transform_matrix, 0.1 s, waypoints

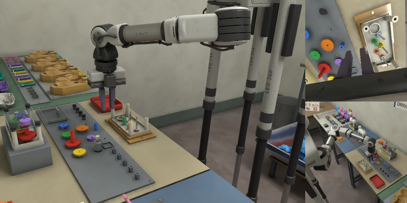R 689 -26 82, 0 0 -100, -100 9 0, 18. Base. Camera 1036 793 457, -50 -78 -38, -85 53 3
matrix: -0.094 -0.996 -0.004 0.689 -0.996 0.094 -0.002 -0.026 0.002 0.004 -1.000 0.082; gripper: 0.018
base: 0.000 0.000 0.000

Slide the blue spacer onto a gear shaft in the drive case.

matrix: -0.098 -0.995 -0.005 0.726 -0.995 0.098 -0.002 -0.035 0.003 0.005 -1.000 0.049
base: 0.000 0.000 0.001
